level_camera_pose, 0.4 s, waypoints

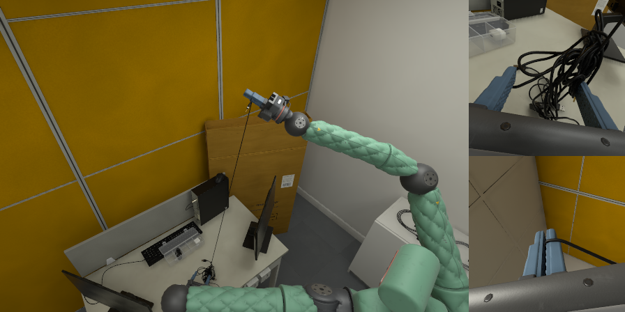R 50 412 865, -86 -44 28, -25 82 51, 2. L -185 1577 788, 27 29 92, 96 -2 -28, 77. Camera 1702, 0 63 78, 100 -1 0
R513603466414456528475582551002 L454894447527529592596498472077

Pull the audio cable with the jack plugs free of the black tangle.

R513602467415456528475582552000 L452890443526531592596500473077
